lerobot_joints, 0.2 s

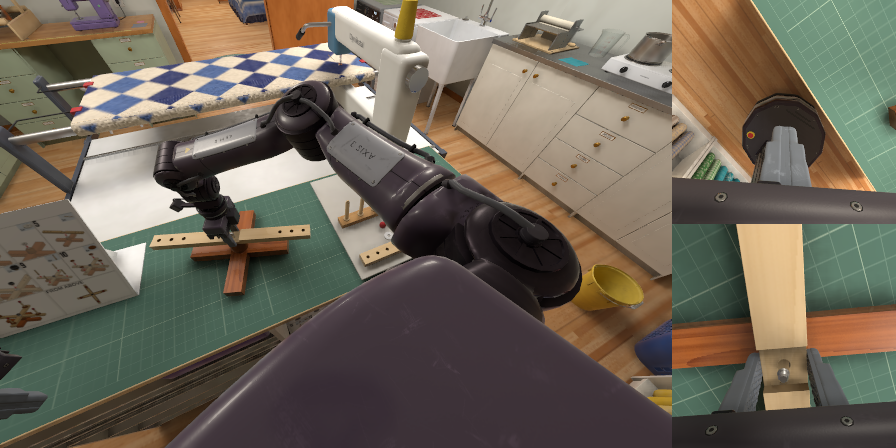R joints 94 9 -116 61 -69 15 92, 583 -79 90, 0 0 -100, 78 -62 0, 39. L joints 140 60 -129 126 -82 22 -1, 386 268 265, 0 0 -100, 50 -86 0, 0. Torso joints 777. Base. Head -44 54. Camera 108 -49 659, 42 -41 -81, -69 -72 0
{"right_j1.pos": 93.6, "right_j2.pos": 9.2, "right_j3.pos": -116.4, "right_j4.pos": 61.0, "right_j5.pos": -68.5, "right_j6.pos": 15.3, "right_j7.pos": 92.4, "right_grip.pos": 36, "left_j1.pos": 139.9, "left_j2.pos": 60.2, "left_j3.pos": -128.7, "left_j4.pos": 126.1, "left_j5.pos": -81.9, "left_j6.pos": 21.8, "left_j7.pos": -0.5, "left_grip.pos": 0, "t1.pos": 777.3, "forward.pos": 0.0, "left.pos": 0.0, "turn_left.pos": 0.0, "pan.pos": -43.8, "tilt.pos": 54.1}

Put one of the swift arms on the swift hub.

{"right_j1.pos": 93.6, "right_j2.pos": 9.8, "right_j3.pos": -116.3, "right_j4.pos": 61.9, "right_j5.pos": -68.4, "right_j6.pos": 14.7, "right_j7.pos": 92.7, "right_grip.pos": 0, "left_j1.pos": 140.3, "left_j2.pos": 60.5, "left_j3.pos": -128.5, "left_j4.pos": 126.6, "left_j5.pos": -82.1, "left_j6.pos": 21.9, "left_j7.pos": -0.2, "left_grip.pos": 0, "t1.pos": 777.5, "forward.pos": 0.3, "left.pos": 0.0, "turn_left.pos": 0.0, "pan.pos": -43.7, "tilt.pos": 54.1}
